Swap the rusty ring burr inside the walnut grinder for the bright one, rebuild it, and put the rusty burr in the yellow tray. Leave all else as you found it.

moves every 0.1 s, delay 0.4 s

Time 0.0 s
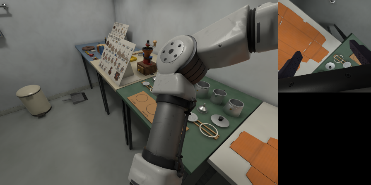C537 R587542267500600500400500506110e524527314

hold
R500499500
R500495500e500495500
R500489500e500489500
R500484500e500484501
R500481500e500480500
R500477500e500478499
R500474500e500477498
R500476500e500478499
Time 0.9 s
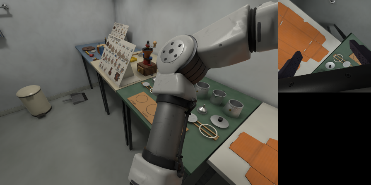C537 R587542267500600500400500506110e524525313

R500479500e500479500
R500480500e500480500
R500481500e500481500
R500480500e500481500
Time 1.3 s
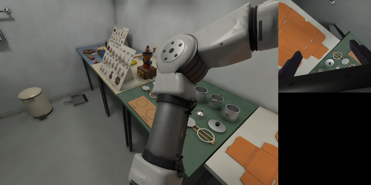C537 R587540267499600500400499506110e524525313

R500480500e500480500
R500479500e500479500
R500481500e500480501
R500480500e500480500
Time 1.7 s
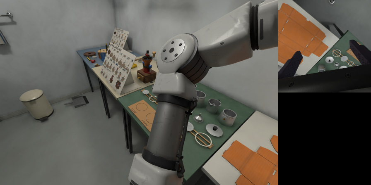C537 R587540267499600500400499506110e525525313

R500481500e500480500
R500480500e500480500
R500480500e500480500
R500480500e500480500
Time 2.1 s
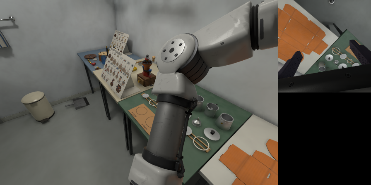C537 R587541267499600500400499506110e525525313

R500480500e500480500
R500480500e500480500
R500481500e500480500
R500481500e500480500
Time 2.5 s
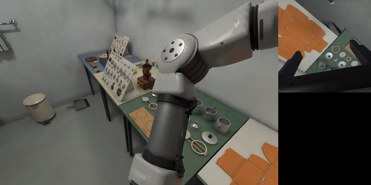C537 R587540267499600500400499506110e524525313

R500481500e500481501
R500484500e500482502
R500489500e499486502
Re499492501
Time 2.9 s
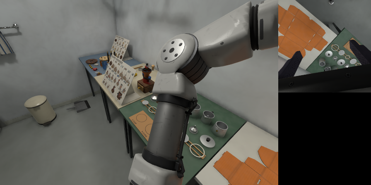C537 R587541267499600500400499506110e524525313

hold
R500499500
hold
R500499500
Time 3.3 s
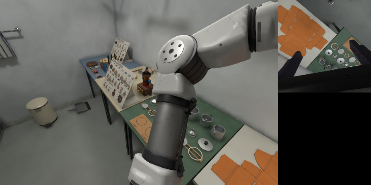C537 R587542267500600500400500506110e524526314

hold
hold
B501502499
B502503498
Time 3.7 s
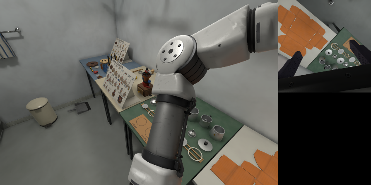C537 R587542267500600500400500506110e524526314

B503505498
B503507498
B504508497
B505509495
B506511494
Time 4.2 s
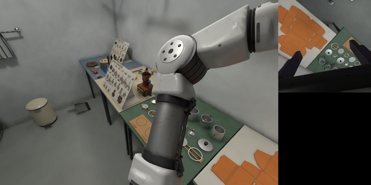C537 R587542267499600500400499506110e524526314

B507513494
B508515494
B508516493
B509517492
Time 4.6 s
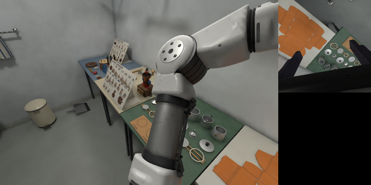C537 R587542267499600500400499506110e524526314

B510519492
B511520491
B511522490
B512523490
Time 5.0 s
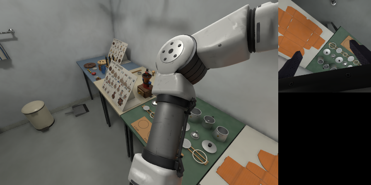C537 R587542267499600500400499506110e524526314

B513525489
B514526488
B515527488
B516528487
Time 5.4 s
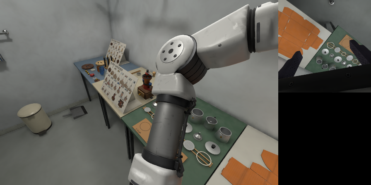C537 R587542267499600500400499506110e524526314

B516530487
B516531486
B517532486
B518533485
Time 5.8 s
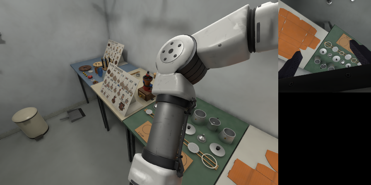C537 R587542267499600500400499506110e524526314

B519534484
B519535484
B520537484
B520538483
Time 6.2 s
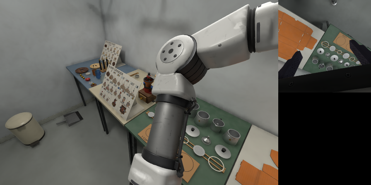C537 R587542267499600500400499506110e524526314

B521538482
B521539482
B522540482
B522541482
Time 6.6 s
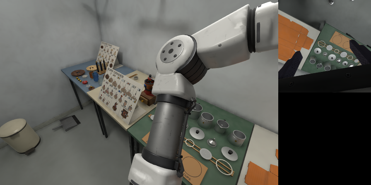C537 R587542267499600500400499506110e524526314

B523542482
B523542481
B523543480
B523544480
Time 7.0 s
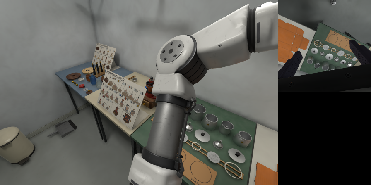C537 R587542267499600500400499506110e524526314

B524544480
B525544480
B525545480
B525546480
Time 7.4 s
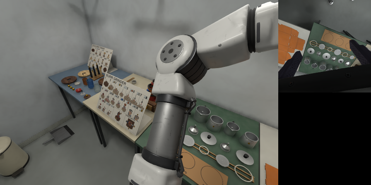C537 R587542267499600500400499506110e524526314

B525546479
B525546479
B525546479
B525546479
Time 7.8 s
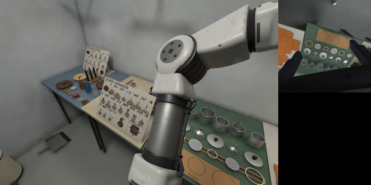C537 R587542267499600500400499506110e524526314

B525546479
B525547479
B526547479
B526547479
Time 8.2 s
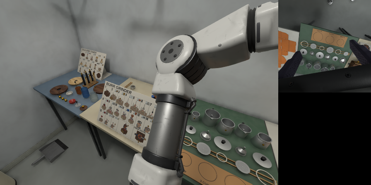C537 R587542267499600500400499506110e524526314

B525546479
B525546479
B525546479
B525546479
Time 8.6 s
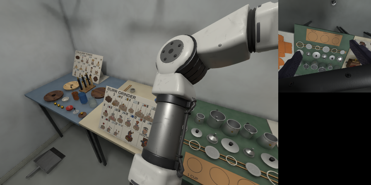C537 R587542267500600500400500506110e524526314

B525545480
B525545480
B524545480
B524544480
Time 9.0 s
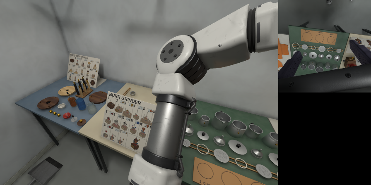C537 R587542267500600500400500506110e524526313

B524544480
B523543480
B523542481
B523542482
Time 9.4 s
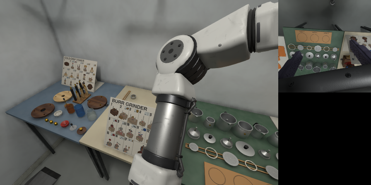C537 R587542267500600500400500506110e524526314

B522541482
B522540481
B521539482
B521539483
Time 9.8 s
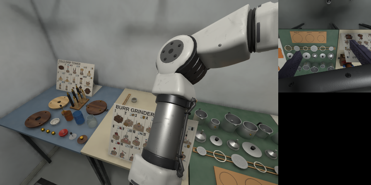C537 R587542267499600500400499506110e524526314

B520538483
B520537483
B519536484
B519534485
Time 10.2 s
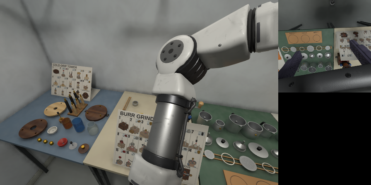C537 R587542267499600500400499506110e524526314

B518533485
B518532485
B517531486
B516530487
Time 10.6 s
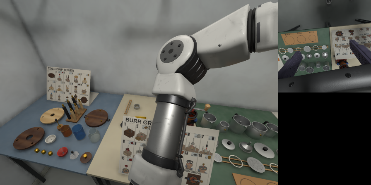C537 R587542267500600500400500506110e524526314

B515529487
B515528487
B514526488
B513525489
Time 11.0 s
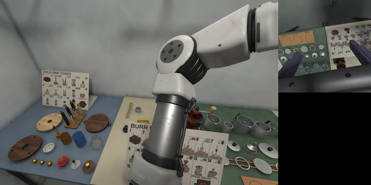C537 R587542267500600500400500506110e524526313

B512523490
B512522490
B511521491
B510519491
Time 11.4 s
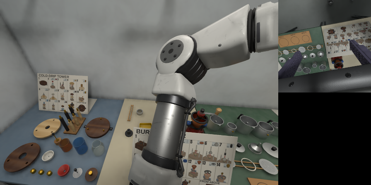C537 R587542267500600500400500506110e524526313

B509517492
B509516493
B508515494
B507513494
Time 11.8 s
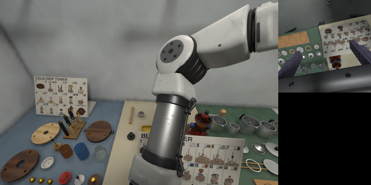C537 R587542267500600500400500506110e524526313

B506512494
B505510495
B504508496
B504507497
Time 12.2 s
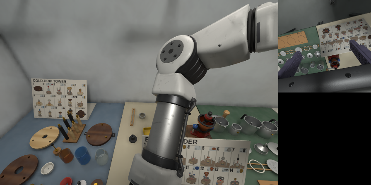C537 R587542267500600500400500506110e524526313

B503505498
B502504499
hold
hold
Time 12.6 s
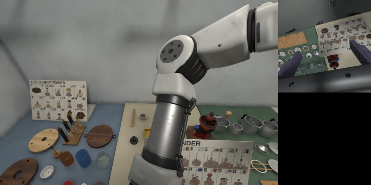C537 R587542267500600500400500506110e524526314

hold
R501501506500495500460
R501504515500490500460
R502511528500488500460
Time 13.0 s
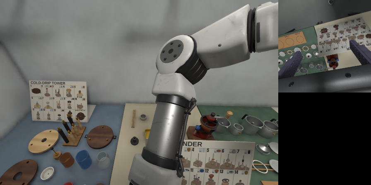C537 R587542267500600500400500506110e524526314

R504519539500487500460
R505524546500487500460
R505527549500487500463
R505528550500487500500
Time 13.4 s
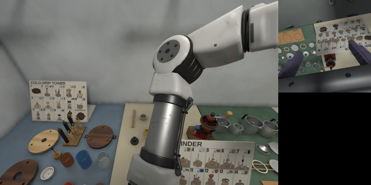C537 R587545273499600500400499494092e521528316

R505528550501487500500
R504528549501487499500
R504528549500487499500
R504529549500487500500
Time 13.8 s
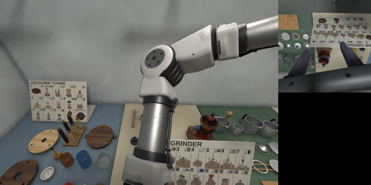C537 R589556294499600499403499474054e514535322

R505530549501487500500
R505530548501487500500
R505530548501487500500
R504531547501487500500
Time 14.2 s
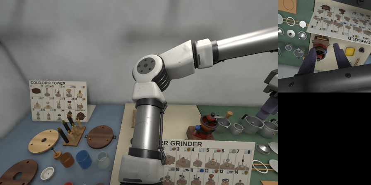C537 R591568315500600499410499456040e509543327

R504532546501488499500
R504532543501487499500
R504531538500487499500
R503526526500489500500
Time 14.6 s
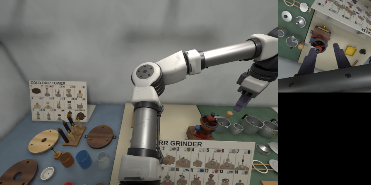C537 R593582336499600500421499439040e508550330

R502519514501491500500
R501509505501495500500
hold
R501500500
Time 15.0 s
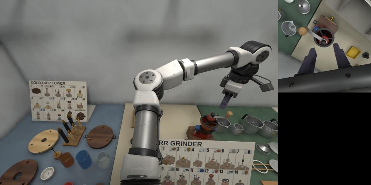C537 R594595351500600499433499426040e509556332

hold
R500501500
R496507501
R492515502
R493520502
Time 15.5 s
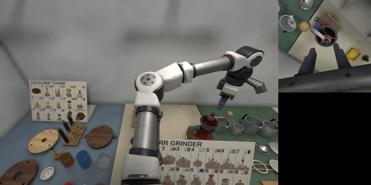C537 R594598353500600500437500423040e509557332

R497521501
R500521500
R500520500
R500518500
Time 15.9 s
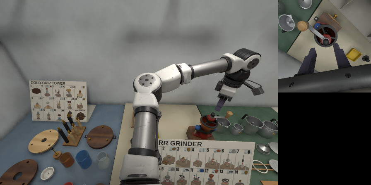C537 R593601353500600500436500423040e507559333

R500515500
R500508500
hold
hold
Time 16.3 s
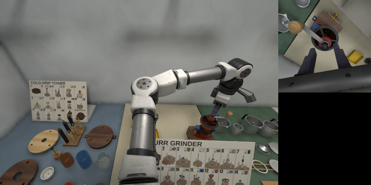C537 R592611353500600500437500423040e506564334

R500500501500500500460
hold
R500500500
hold
hold
